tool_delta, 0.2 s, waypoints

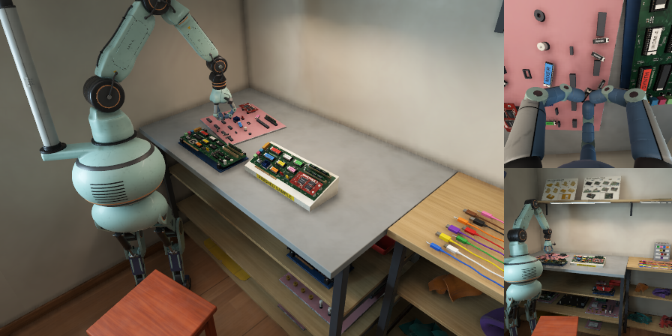R -177 736 1519, 0 100 0, -100 0 -5, 8, tips 0 -14 132, 8 6 132, -10 6 132. Base. Camera 805, -3 55 83, 100 6 0

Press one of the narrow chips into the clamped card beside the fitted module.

R523499482500500528497t500502499i500498499m501499499 B500500500
